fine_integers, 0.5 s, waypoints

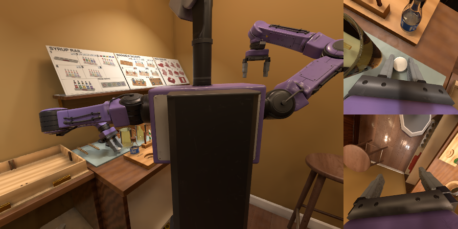R 379 -313 424, 0 0 -100, 0 100 0, 94. L 330 459 42, -13 -54 -83, -97 24 0, 36. Base. Camera -479 62 428, 97 8 -23, 7 -100 -4
37883,-31264,42442,19,-31416,-15,9400,32991,45906,4154,16254,-20709,5025,3646,0,0,0

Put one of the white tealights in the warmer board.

37867,-31295,42441,19,-31418,-27,9400,28726,37195,15405,13256,-22396,4038,2527,-15,-1,0
